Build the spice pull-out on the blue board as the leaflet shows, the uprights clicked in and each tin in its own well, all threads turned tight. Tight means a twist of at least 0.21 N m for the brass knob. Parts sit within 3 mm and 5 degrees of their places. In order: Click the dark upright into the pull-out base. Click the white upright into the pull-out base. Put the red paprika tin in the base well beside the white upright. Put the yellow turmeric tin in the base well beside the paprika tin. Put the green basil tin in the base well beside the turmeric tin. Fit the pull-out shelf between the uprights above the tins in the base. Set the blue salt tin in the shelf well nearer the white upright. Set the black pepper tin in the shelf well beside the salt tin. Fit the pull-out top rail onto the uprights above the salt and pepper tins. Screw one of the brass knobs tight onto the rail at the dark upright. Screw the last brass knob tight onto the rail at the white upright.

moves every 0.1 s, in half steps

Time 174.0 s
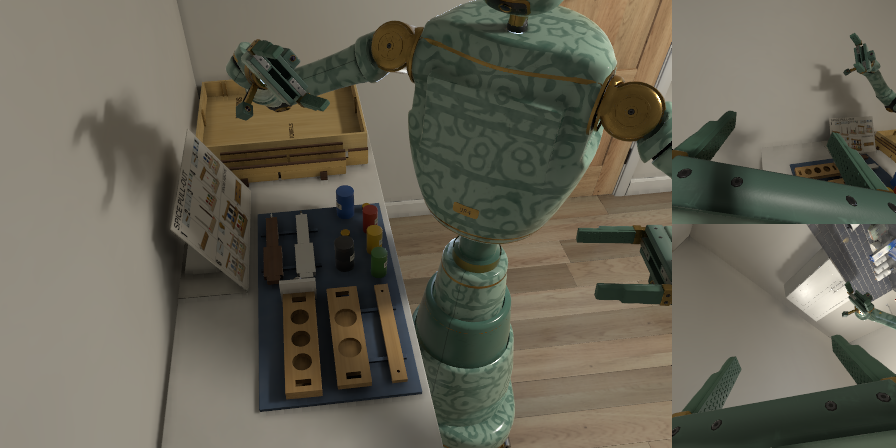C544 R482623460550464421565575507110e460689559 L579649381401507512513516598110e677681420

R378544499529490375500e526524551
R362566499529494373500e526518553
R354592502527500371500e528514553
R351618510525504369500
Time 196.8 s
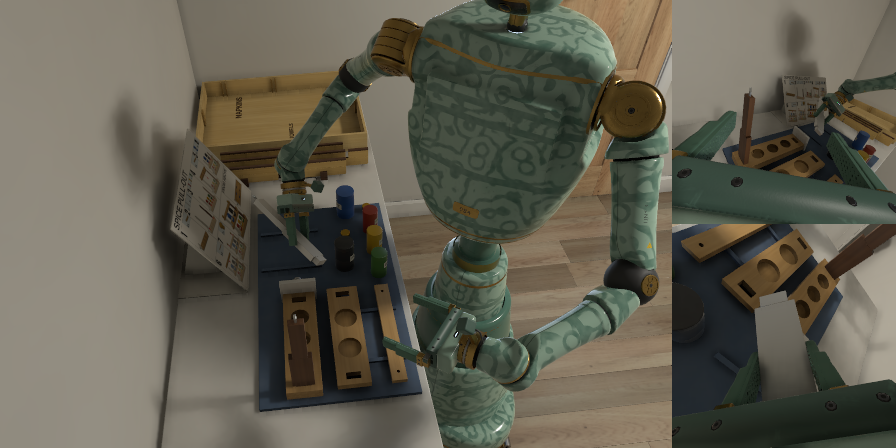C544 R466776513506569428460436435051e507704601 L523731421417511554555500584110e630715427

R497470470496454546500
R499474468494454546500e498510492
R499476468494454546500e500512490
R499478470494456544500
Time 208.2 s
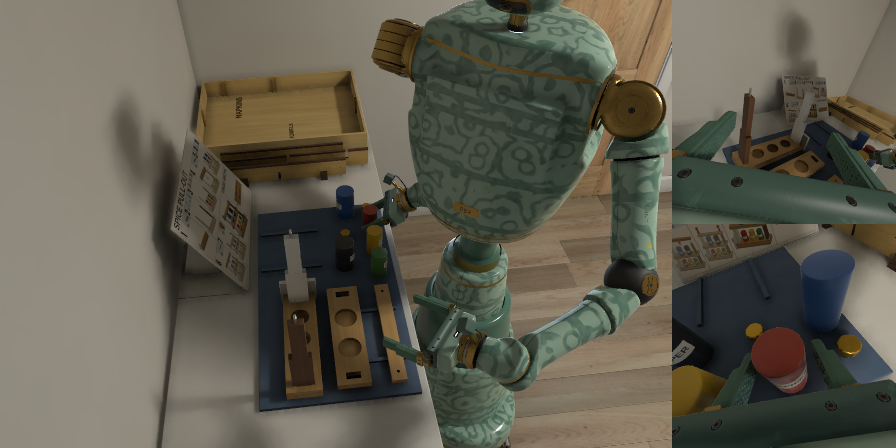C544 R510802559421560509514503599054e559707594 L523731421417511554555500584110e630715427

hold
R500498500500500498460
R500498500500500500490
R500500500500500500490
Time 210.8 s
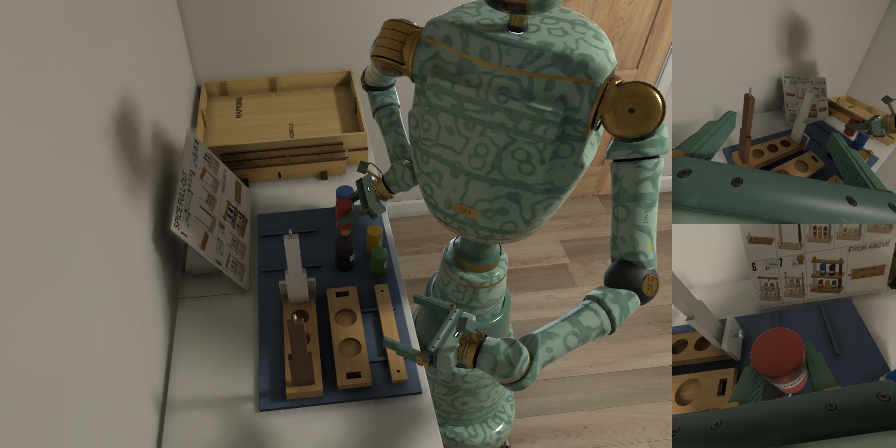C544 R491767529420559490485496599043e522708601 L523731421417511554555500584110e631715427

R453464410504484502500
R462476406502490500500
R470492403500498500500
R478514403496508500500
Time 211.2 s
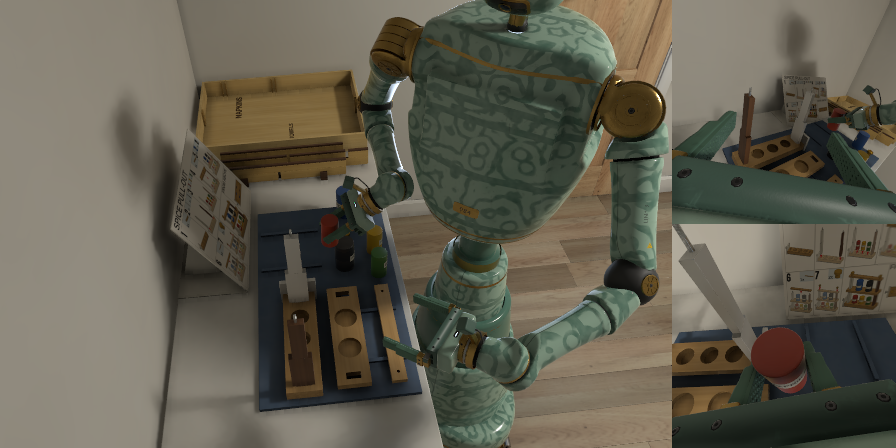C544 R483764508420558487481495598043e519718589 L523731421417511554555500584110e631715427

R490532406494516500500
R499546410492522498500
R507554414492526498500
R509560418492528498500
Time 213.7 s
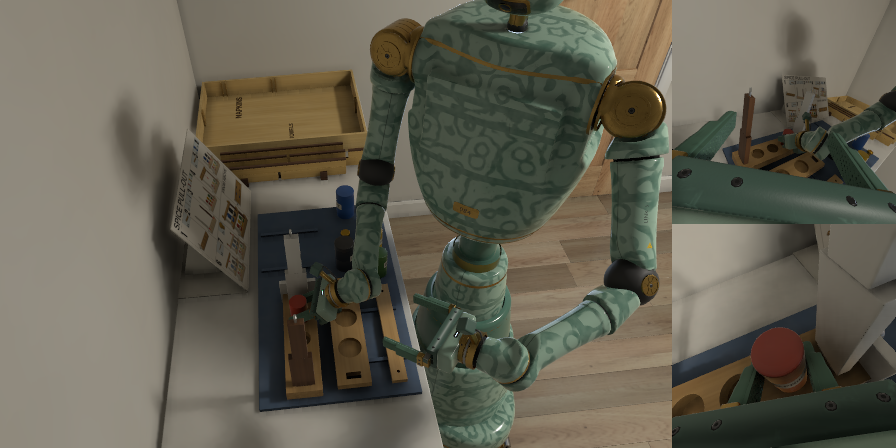C544 R463797474421561508513504599043e517732534 L523731421417511554555500584110e630715427

hold
R500502502500500500510
R500502502500500500509
hold
hold
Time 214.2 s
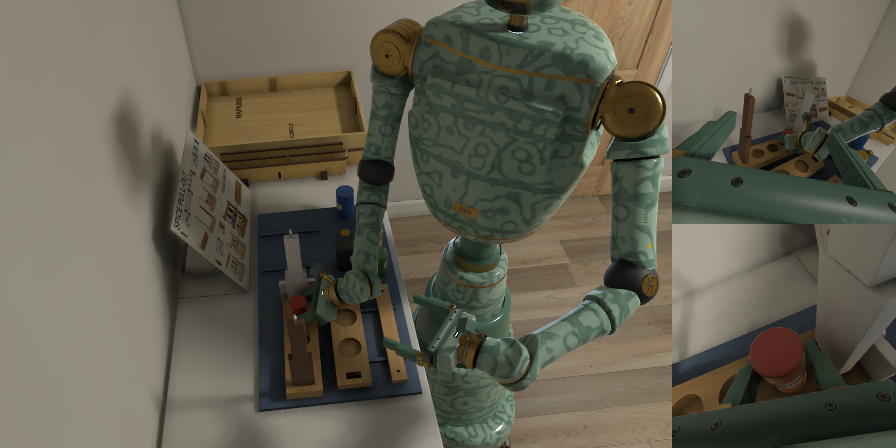C544 R463797474421561508513504599052e517732534 L523731421417511554555500584110e630715427

hold
hold
R516484499
R536468497
R556450496
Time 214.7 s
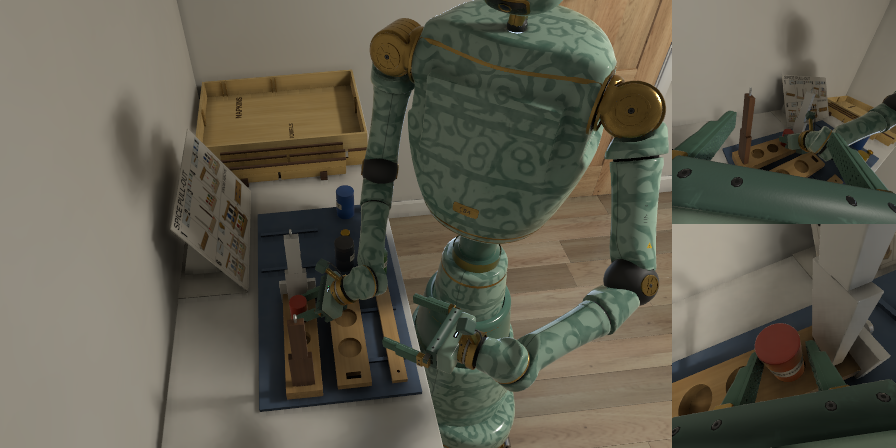C544 R468792473421561508513504599052e520732536 L523731420417511554555500584110e630715427

R570440503500496500500
R571450531500484500500
R564468561500474500503
R555482580500466502500
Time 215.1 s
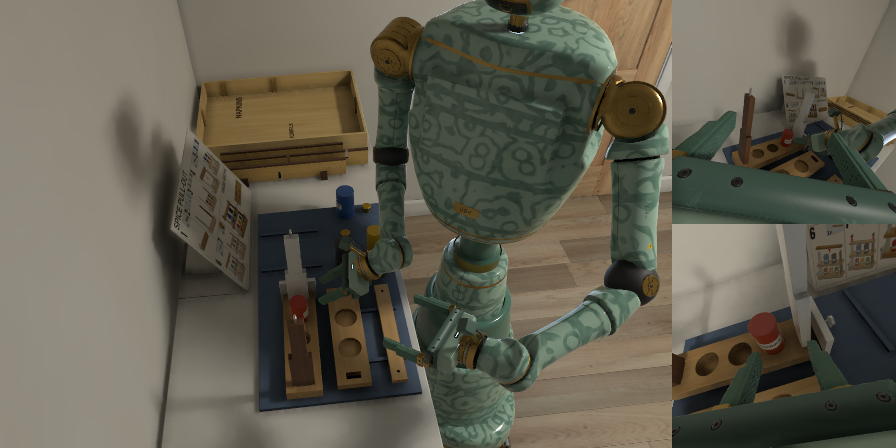C544 R483783482421561497499504600055e527733552 L523731420417511554555500584110e630715427

R553488586500464502500e473472633
R553492588500462502500
R553492590500462500503
R553492590500462500500
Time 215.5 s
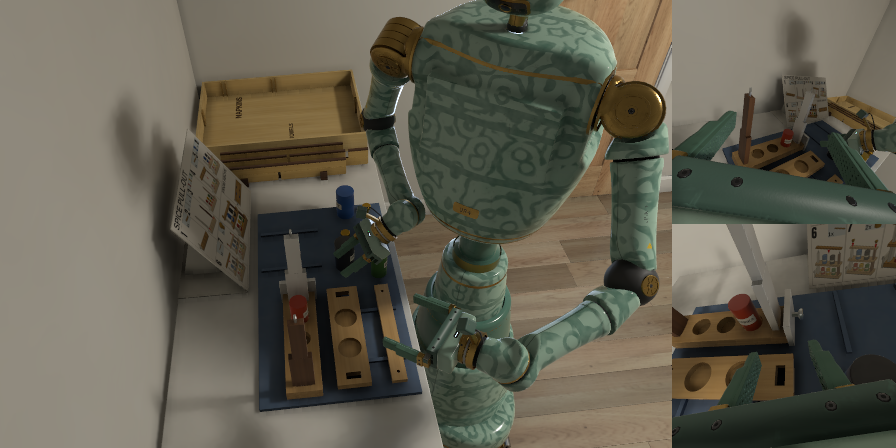C544 R494781501425561474471504596058e520725579 L523731420417511554555500584110e630715427

R555492590500462500500
R555492590500462500500
R555490590500462502503
R555492590500460502500
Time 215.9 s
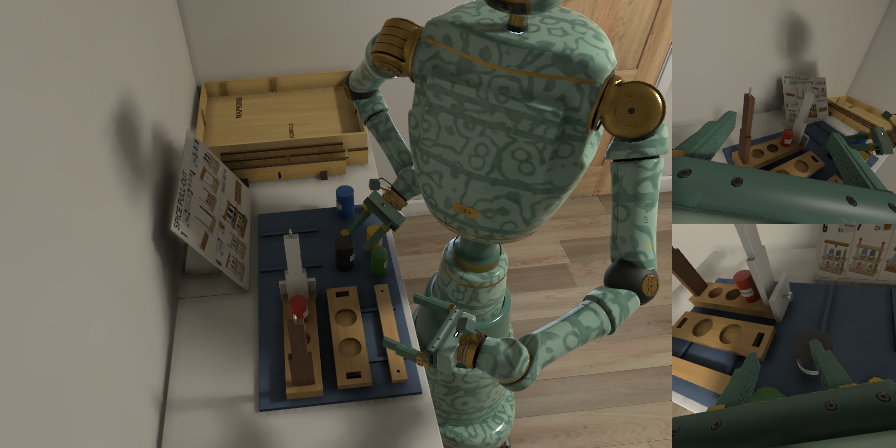C544 R506779521434560454445503583061e510710597 L523731421417511554555500584110e631715427

R557492590500460500500
R557492590500462500500
R555494590500462500503
R549510578500462500500e474472507
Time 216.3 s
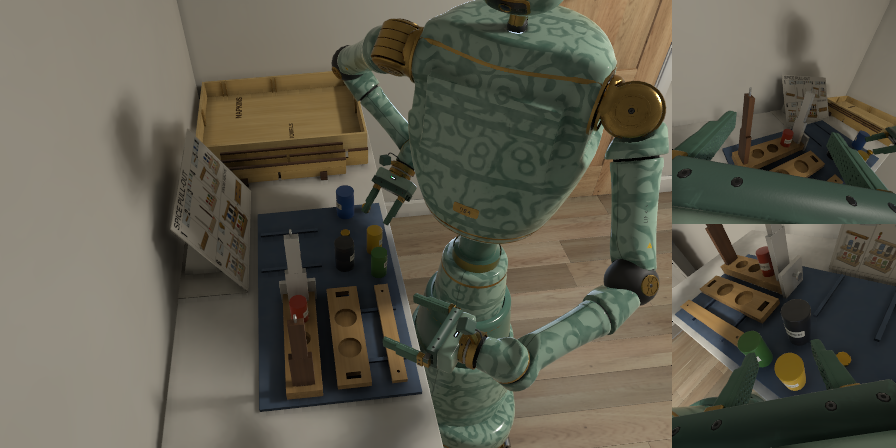C544 R519779540450560437423503564064e502697604 L523731421417511554555500584110e631715427

R538528560500466500500
R515538527500480500500
R500538498500492500500
R496524490
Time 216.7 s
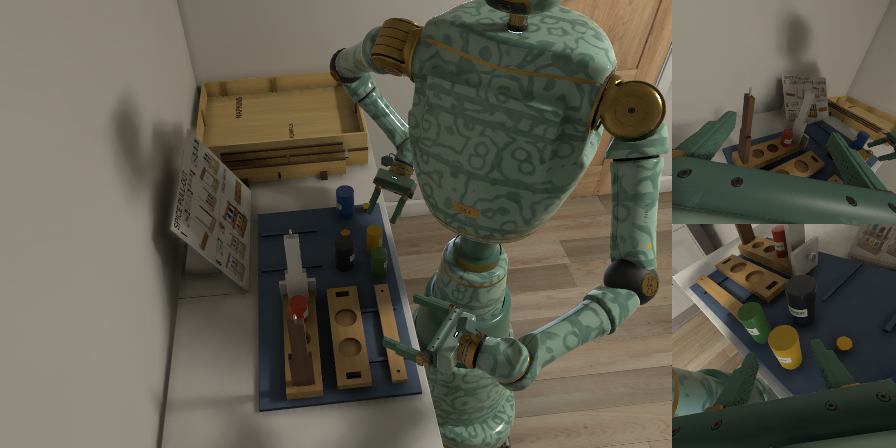C544 R521786545458559431416503554064e501698603 L523731421417511554555500584110e630715427

hold
hold
hold
R494514492
R491530484
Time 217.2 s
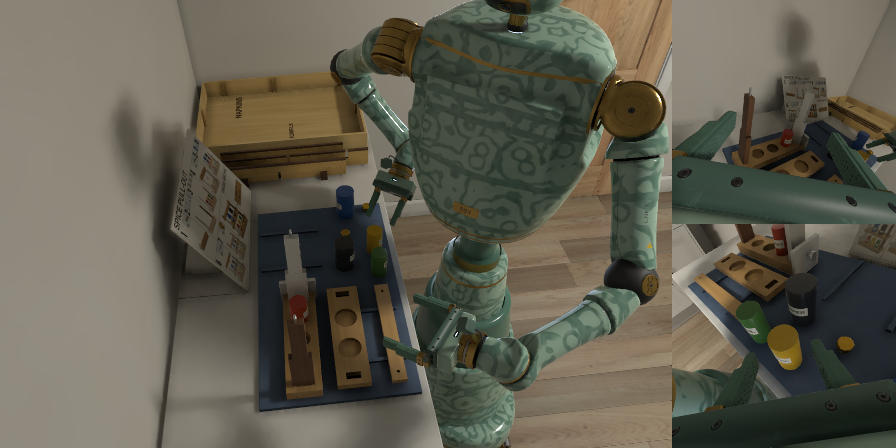C544 R521788544458559431416503554064e501699602 L523731421417511554555500584110e630715427

R489542478
R485546475
R483542473
R485532475
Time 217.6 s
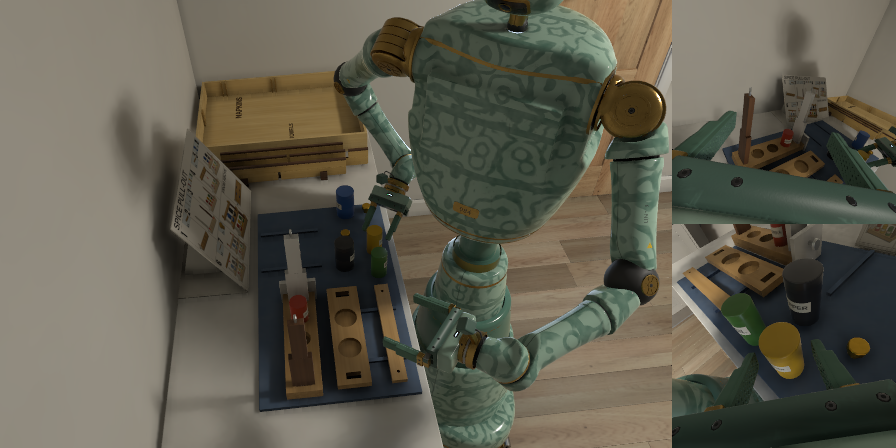C544 R518797538458559431416503554064e503706598 L523731421417511554555500584110e630715427

R487524477
R489518482
R494510490
R498502496
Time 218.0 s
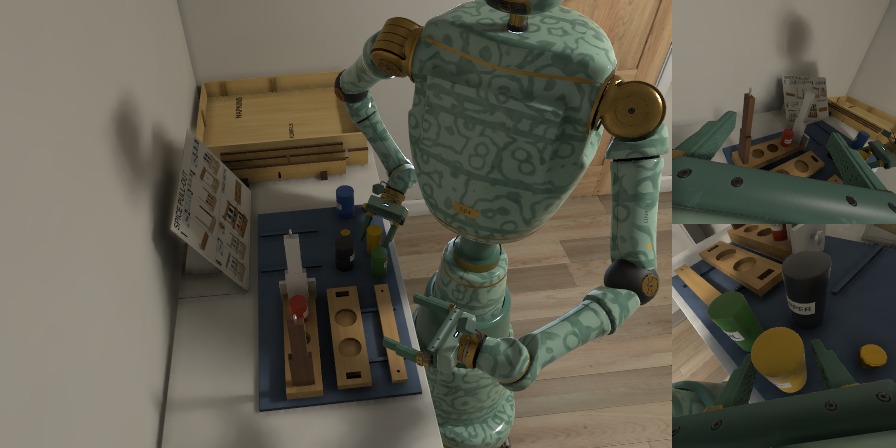C544 R515801534458559431416503554064e504709595 L523731421417511554555500584110e630715427

R500500500
R500500500500500500460
R500500500500500500460
R500498500500500500460
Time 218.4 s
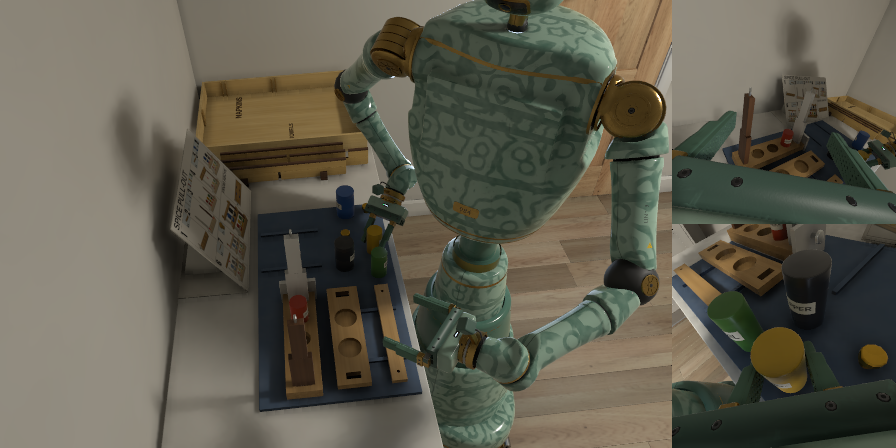C544 R515801534458559431416503554043e504709595 L523731421417511554555500584110e630715427

R500498500500500500490
R500500500500500500490
R500500500500500500490
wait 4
Re492502496
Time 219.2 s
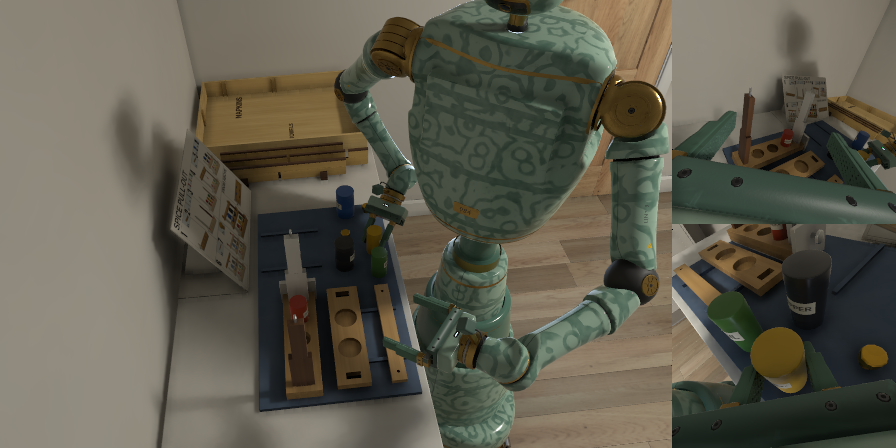C544 R515801534458560431416503554043e504709595 L523731421417511554555500584110e630715427

Re486504489
Re483504485
R500490500
R500472500
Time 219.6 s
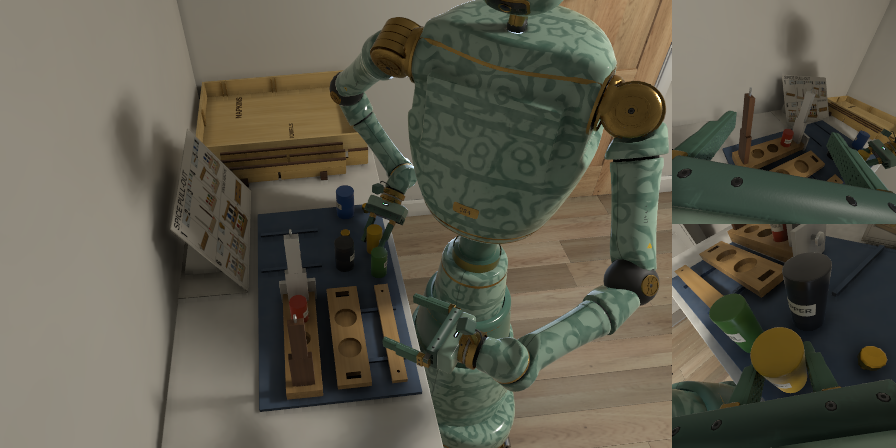C544 R515800534459560431416503554043e501709593 L523731421417511554555500584110e631715427

R500448502e473472513
R500424502
R496410494500504500500
R491406480498508500500
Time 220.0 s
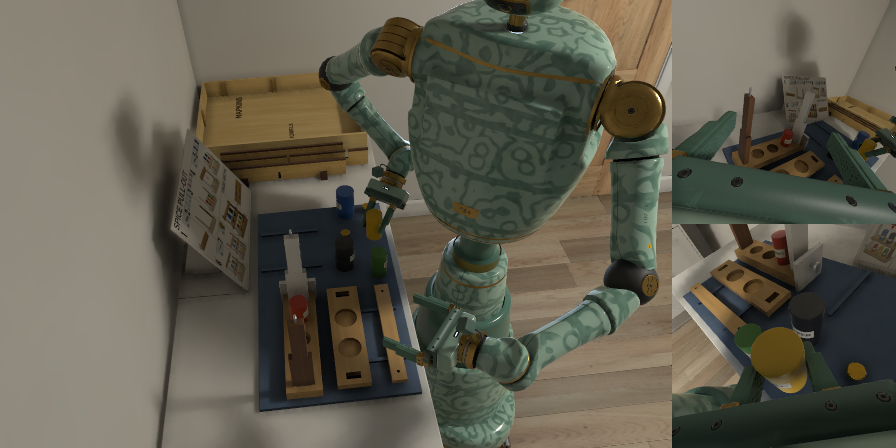C544 R515783533458561433417503555043e494700597 L523731421417511554555500584110e631715427

R484422459498518502500
R473454433498530502500
R465484417498538502500
R463502411498540500500e549568468
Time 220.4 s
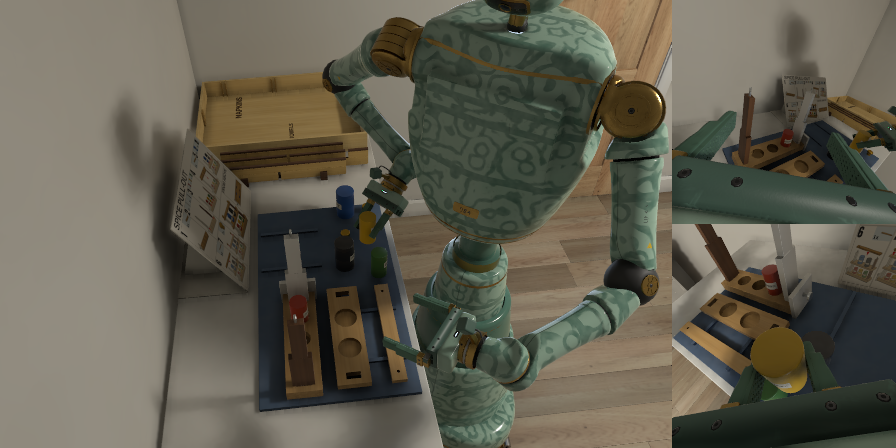C544 R508775519443560443431504573043e496702597 L523731421417511554555500584110e631715427

R465510411500540500500e556576454
R465512411500540500500
R465512411500540500500
R465512411500542500500
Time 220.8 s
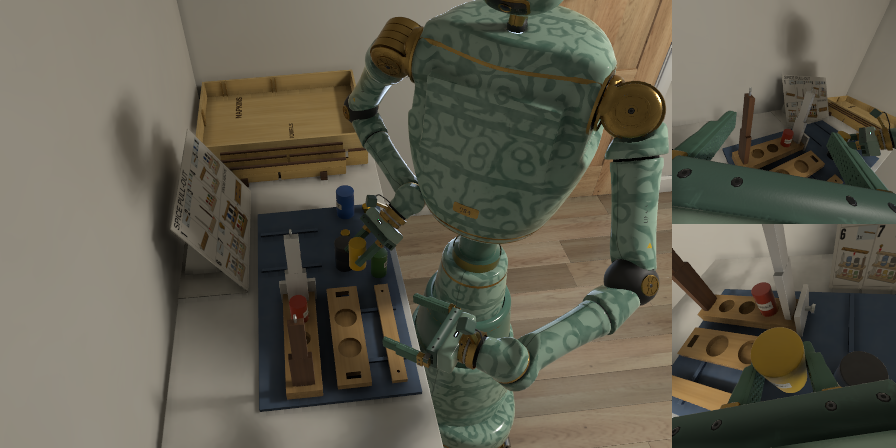C544 R501777501430560460453504588043e509719585 L523731421417511554555500584110e631715427

R467512413500542500500
R467512413500540498500
R467510413500540500500
R469510413500540500500
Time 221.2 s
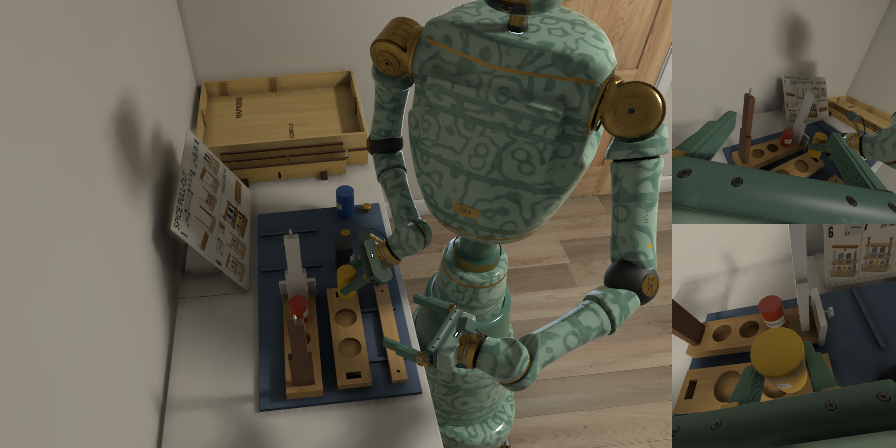C544 R493780480421560487487504599043e524731561 L523731421417511554555500584110e631715427

R467512413500540500500
R465514415498538500500
R455512424498532500500e497488372
R434512441498524500500
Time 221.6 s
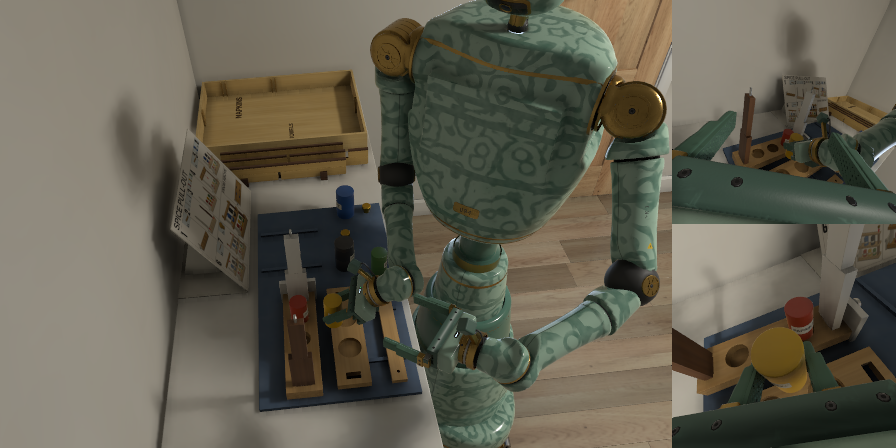C544 R483783462421560509514504599043e530732531 L523731420417511554555500584110e631715427

R417512461498516498500
R413512481
R424514491
R452522498
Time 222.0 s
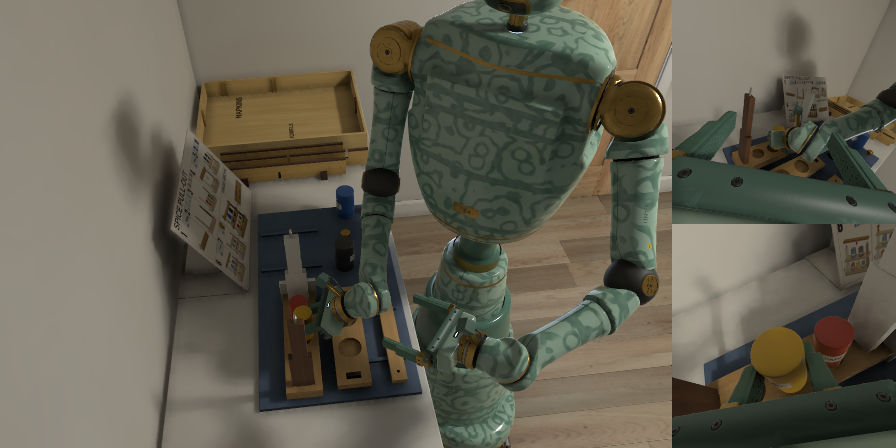C544 R467787457422561512519504598043e519729519 L523731421417511554555500584110e631715427

R476522501
R492512502
hold
hold
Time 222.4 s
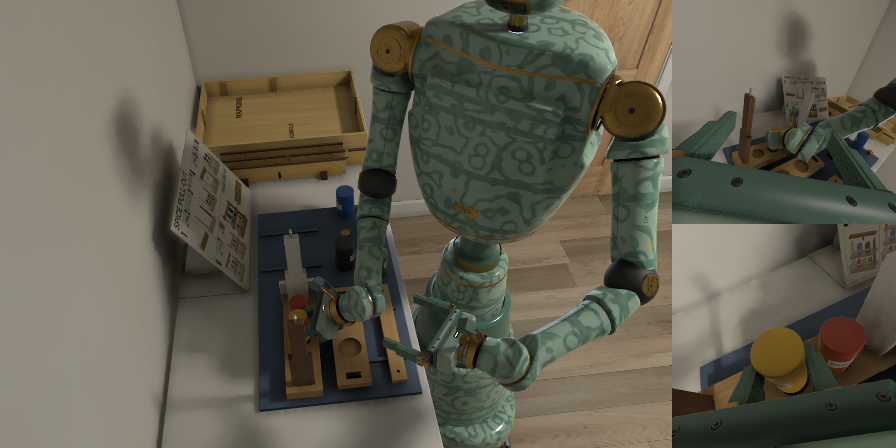C544 R465790457422561512518504598043e517728518 L523731420417511554555500584110e631715427

hold
hold
R500502500500500502500
R502506500
R502510500
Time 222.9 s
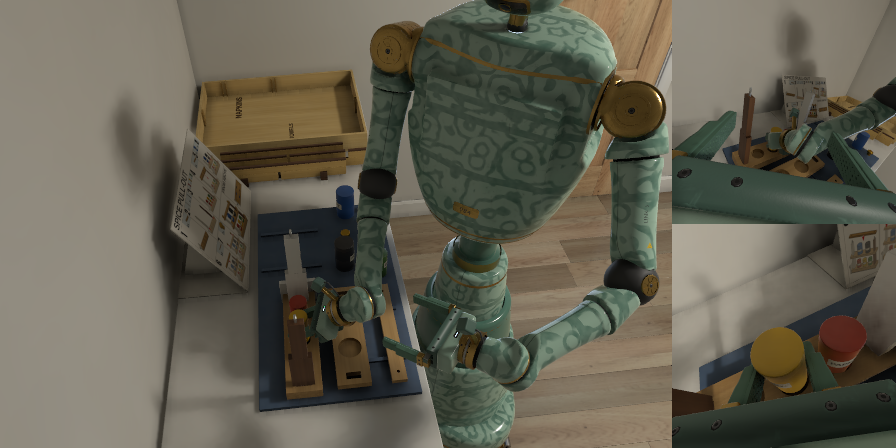C544 R465790457421561512518504598043e517728517 L523731420417511554555500584110e630715427

R500514500
R500518500
R500518500
R500518500
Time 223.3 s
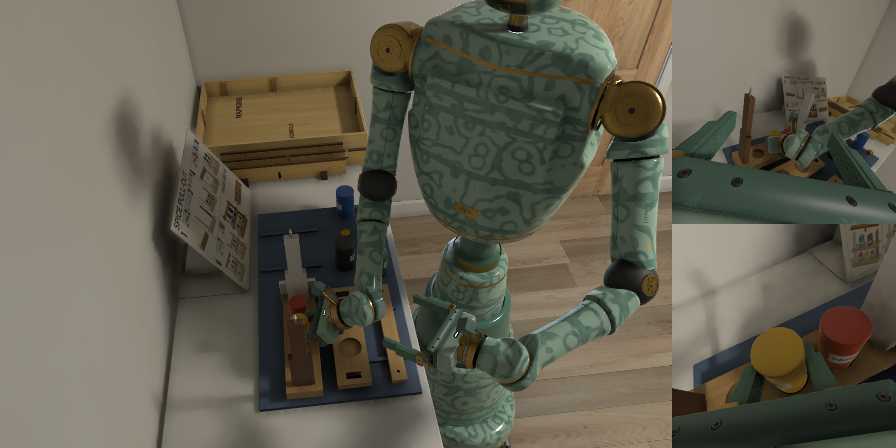C544 R465794457421560512518504598043e517727514 L523731420417511554555500584110e630715427

R502516500500500500500
R502510500
hold
R500500500
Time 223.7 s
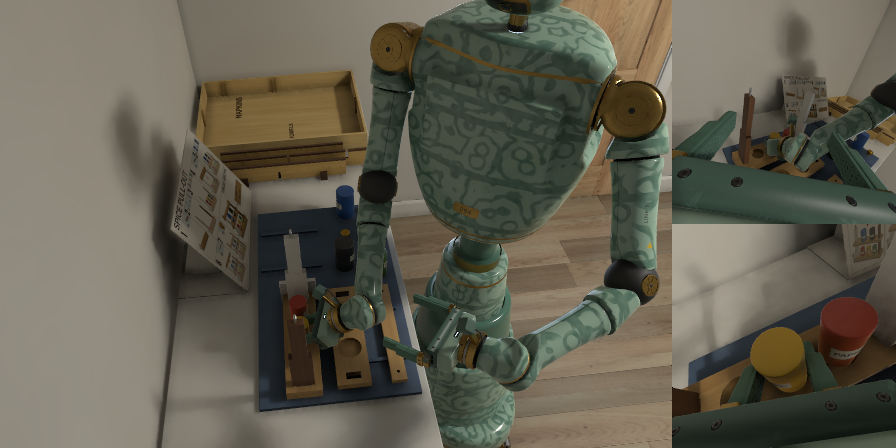C544 R465797457421560512518504598043e517726512 L523731421417511554555500584110e630715427

hold
R500500500500500500510
R500500500500500500509
hold
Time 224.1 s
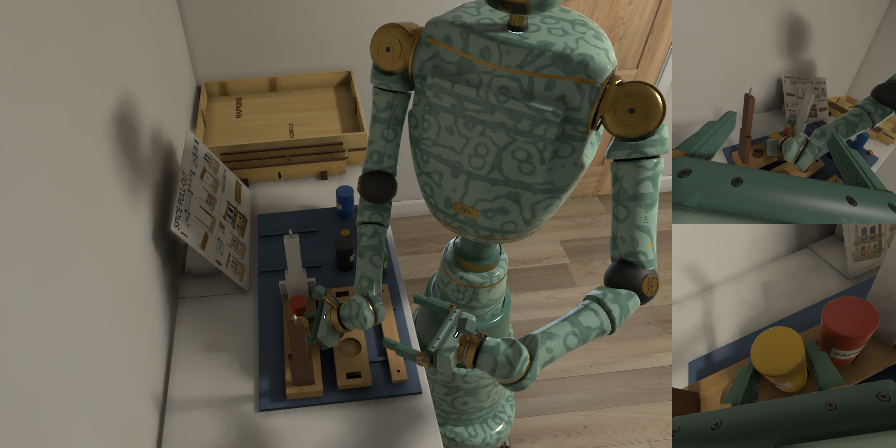C544 R465797457421561512518504598052e517725512 L523731421417511554555500584110e630715427

hold
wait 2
R516486499
R534470495
R552454494
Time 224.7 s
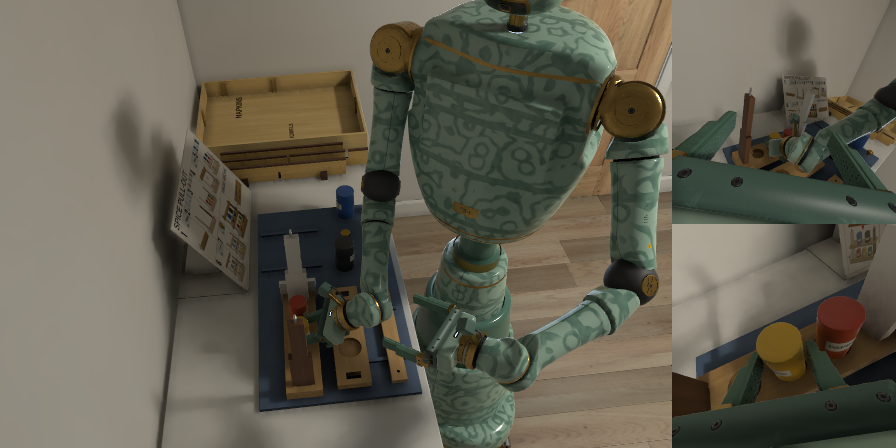C544 R470792456421561512518504598052e519727514 L523731420417511554555500584110e630715427

R564444498500494502500
R563452524502478500500
R556466552502462498503
R549476574504448498500e474518657
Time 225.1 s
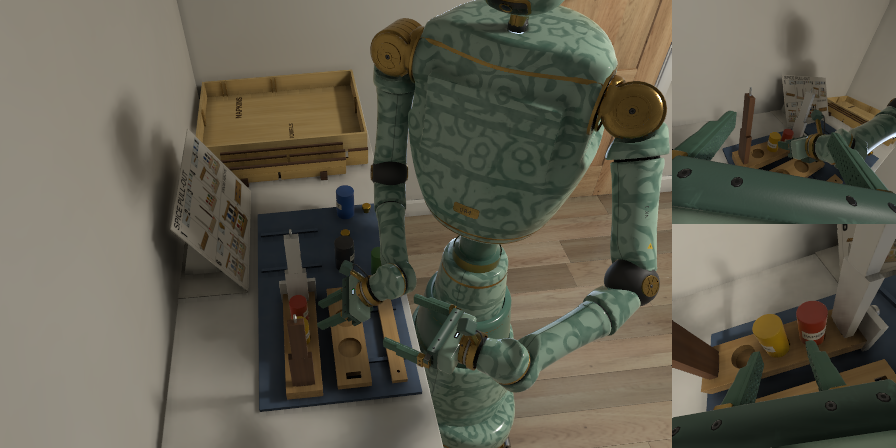C544 R483783463421561496498503600055e525732533 L523731420417511555555500584110e630715427

R545484584504442498504
R545490586504440496500
R545490584504440496500
R547490586504440496500
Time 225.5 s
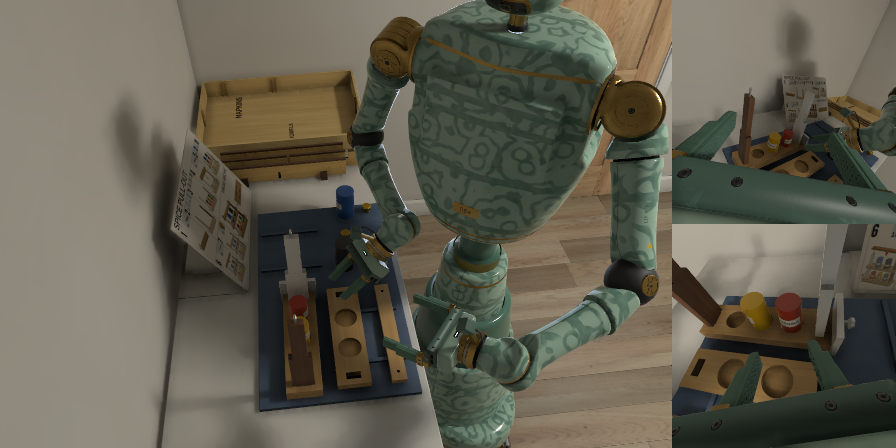C544 R491780479429563467459501591056e512728566 L523731421417511554555500584110e630715427

R549490588502440496504
R549490590502440496500
R551490590504440496500
R551492590504438496500
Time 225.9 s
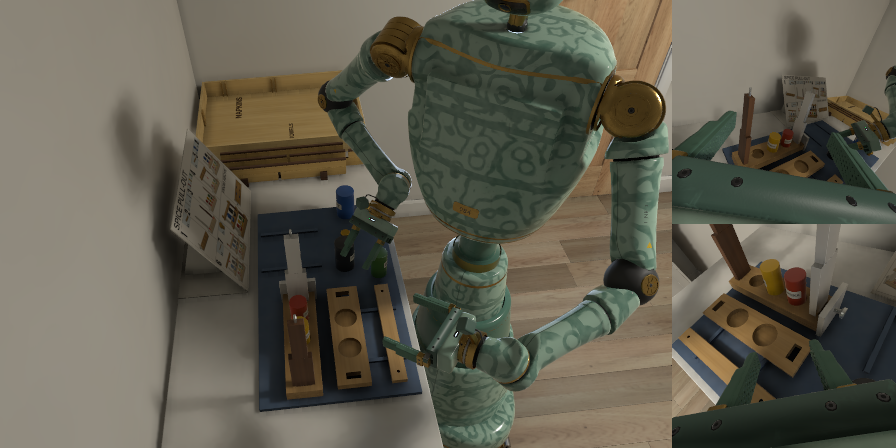C544 R504778501455565439420501560060e493711585 L523731421417511554555500584110e630715427

R551490590504438496503
R552490592504440496500
R553494590502440496500
R549514576502444496500
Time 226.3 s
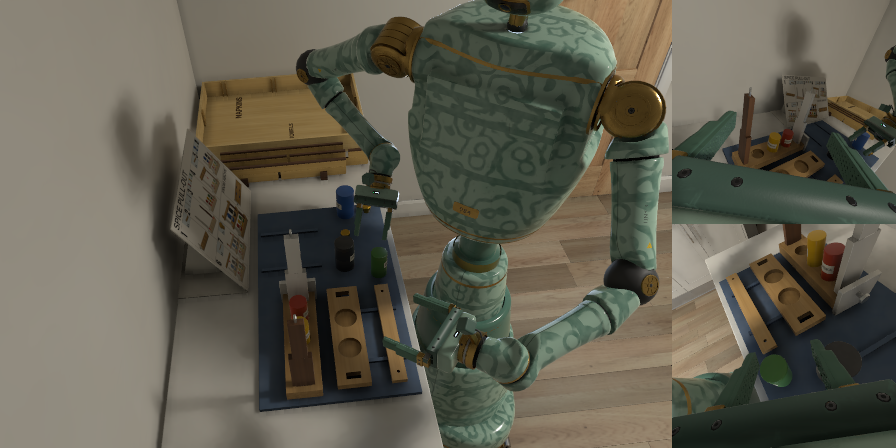C544 R515777520486567427402502520063e480692592 L523731421417511554555500584110e630715427

R542536556502452496500
R527542523502468498500
R510538498
R504522494
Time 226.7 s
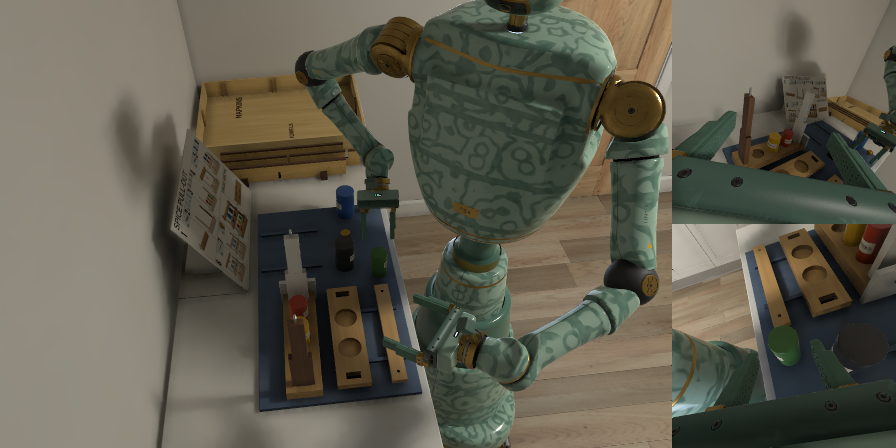C544 R520785523500568426400502502063e479693591 L523731421417511554555500584110e630715427

R500506498
hold
hold
R500516494
R503532486500498498500
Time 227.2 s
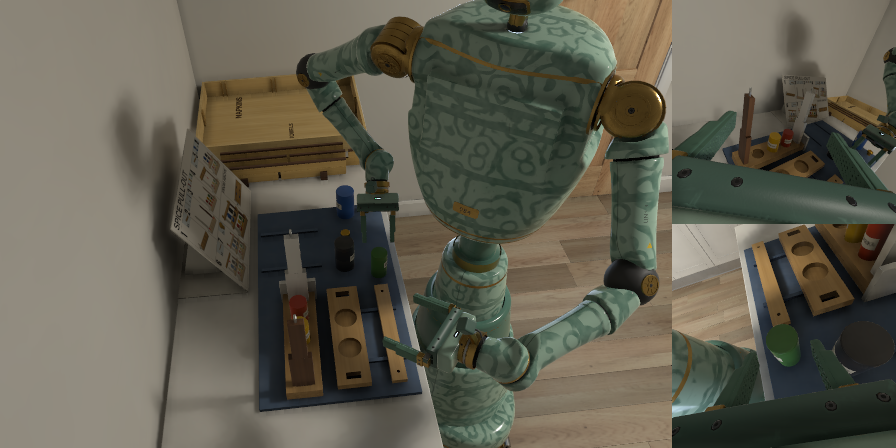C544 R520788522501568427400503501063e480694590 L523731421417511554555500584110e630715427

R503542478
R501548474e515540477
R501544474502500500500
R499536474
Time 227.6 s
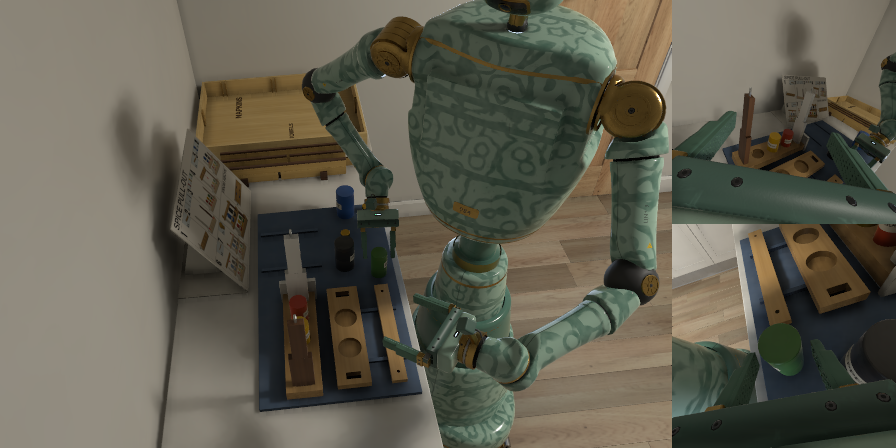C544 R520796517502568427400503501063e483702586 L523731421417511554555500584110e631715427

R501528476
R501522480
R500512488
hold
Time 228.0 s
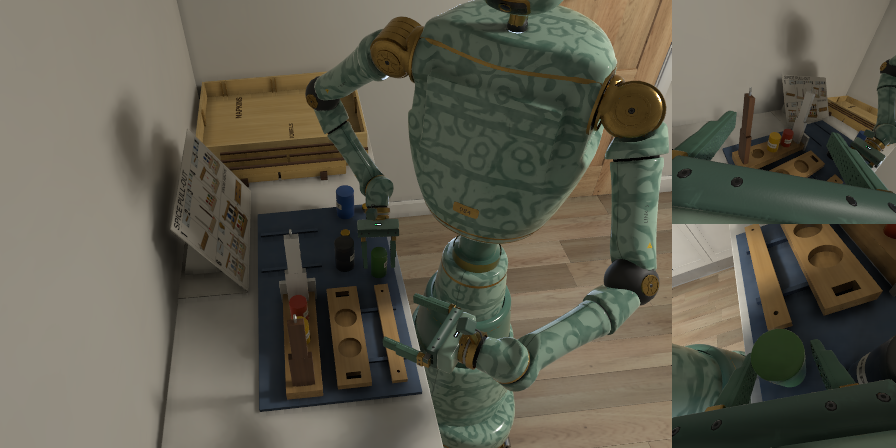C544 R520801513502568427400503501063e485706583 L523731421417511554555500584110e630715427

hold
R500498502500500500460
R500498502500500500460
R500500500500500500460
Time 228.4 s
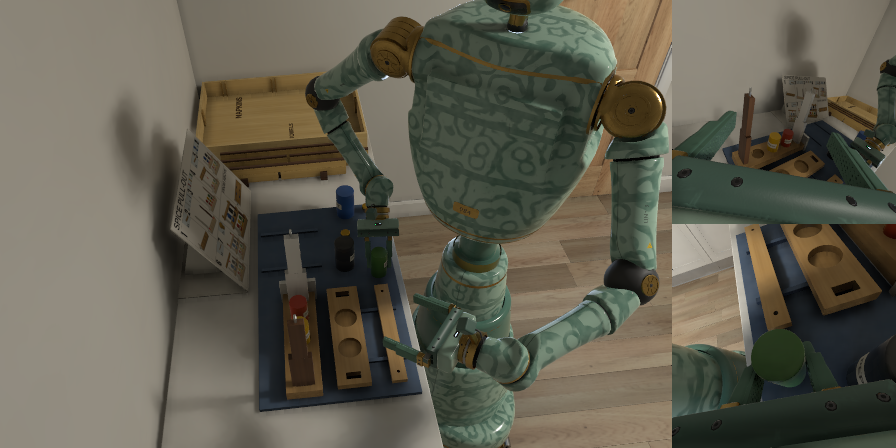C544 R520801513502568427400503501043e485706583 L523731421417511554555500584110e630715427

R500500500500500500490
R500500500500500500490
R500500500500500500490
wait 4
R500478500
R500454498500502500500
R495434486500508500500
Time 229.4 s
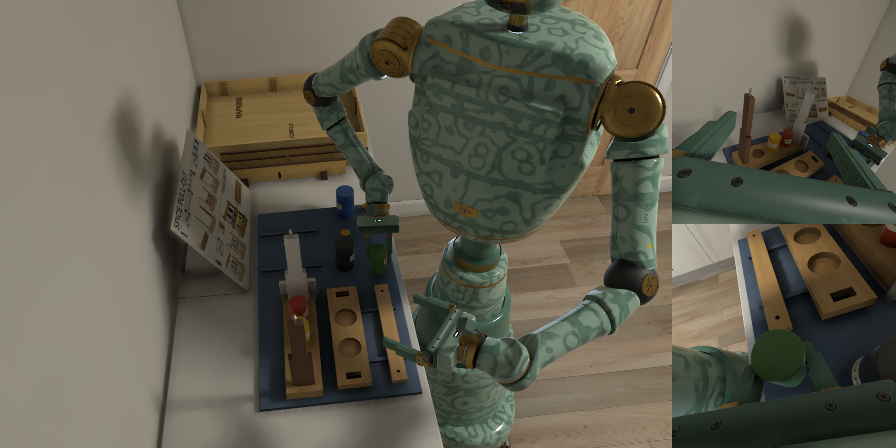C544 R520796513501569427400503501043e483703584 L523731421417511554555500584110e630715427

R485428465498518500500
R473448435498536500500
R461478410500550502500
R456494402500556502500
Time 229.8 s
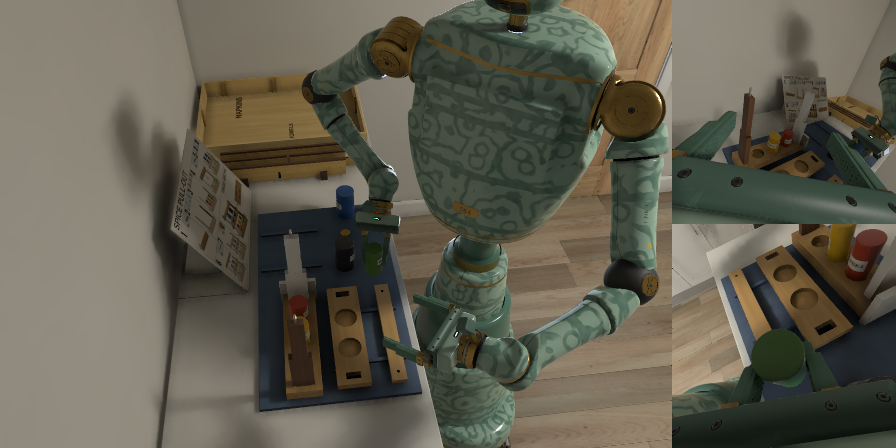C544 R514785500484568429403504525043e484705584 L523731421417511554555500584110e630715427

R456496402500558500500e552574452
R456496404500558500500
R458496402500558500500
R458496404500560500500
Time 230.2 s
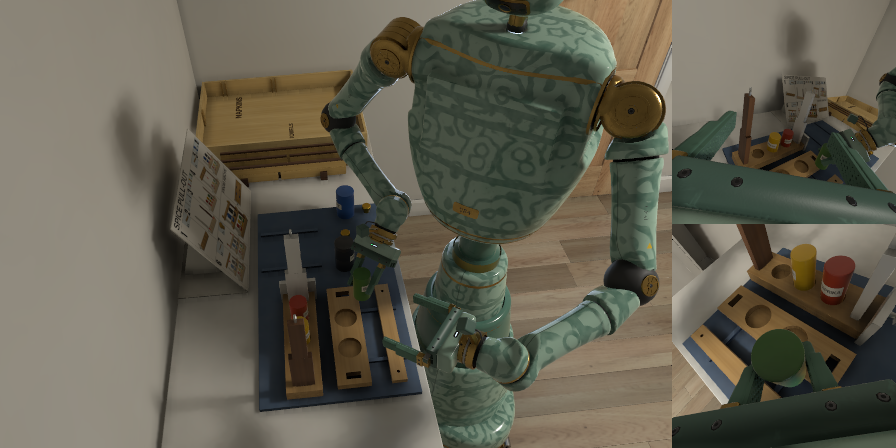C544 R504785479457569442423504563043e497721572 L523731421417511554555500584110e631715427

R458496404500560502500
R460496406500558502500
R462496406500558500500
R460496408500558500500
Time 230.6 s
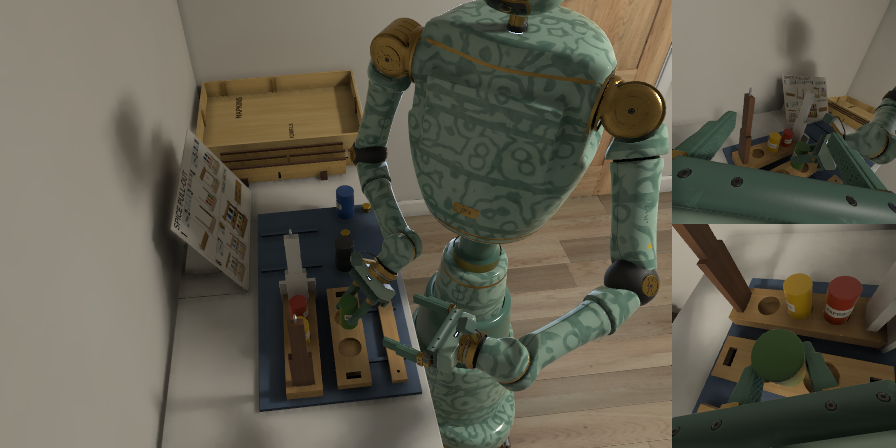C544 R495784459436569466457504590043e515732548 L523731421417511554555500584110e631715427

R457496412500556500500
R443498426500544500500
R424502443500532500500
R411506465500518500500
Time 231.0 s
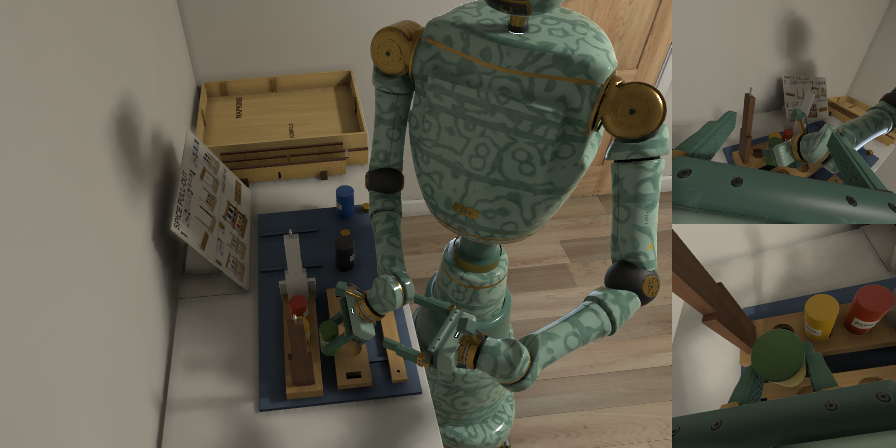C544 R482785443429570490489503599043e521729519 L523731420417511554555500584110e631715427

R411510483
R434520493498500500500
R464526499
R488518500
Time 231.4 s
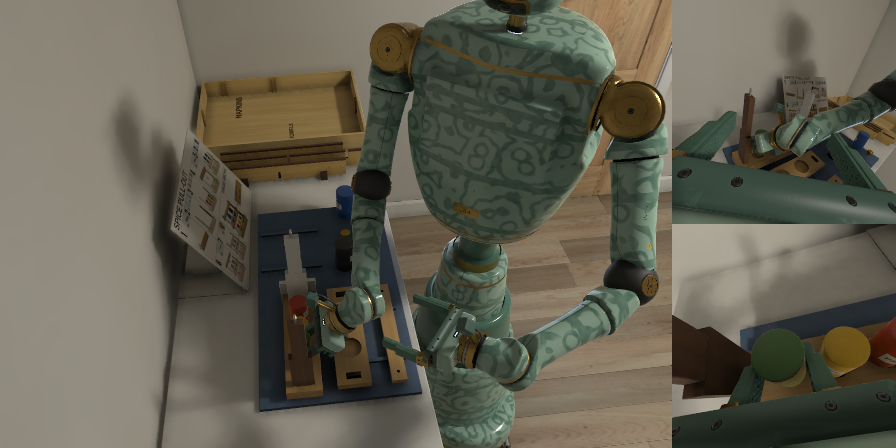C544 R468789440429570492492504600043e513725513 L523731421417511554555500584110e631715427

R496504500
hold
hold
R500502500
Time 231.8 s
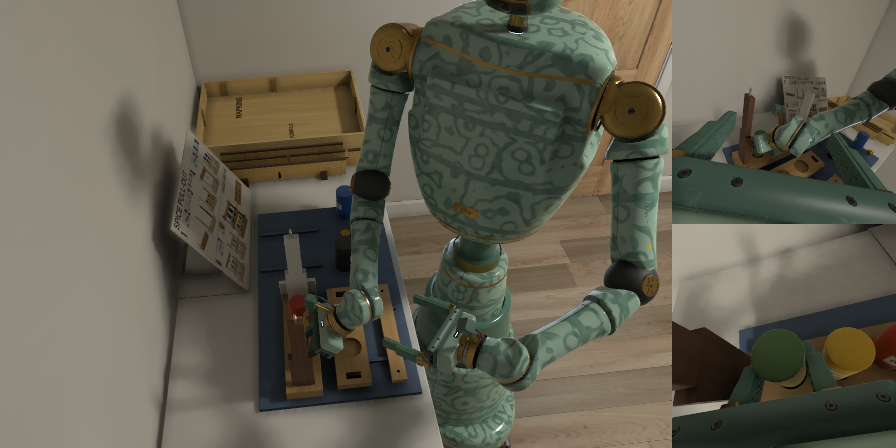C544 R467790440429570491492504600043e513725513 L523731421417511554555500584110e631715427

R502506500
R502510500
R500514500
R500518500
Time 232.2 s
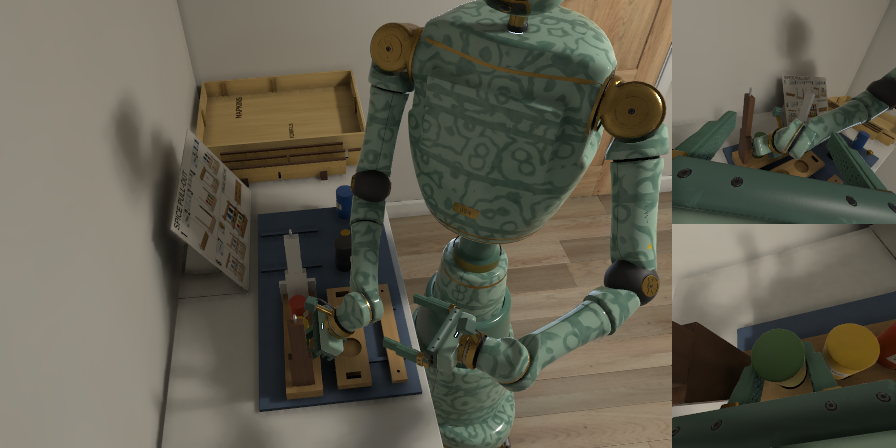C544 R467792440429570491492504600043e513725511 L523731420417511554555500584110e631715427

R502520498
R502518500
R502516500
R500508500
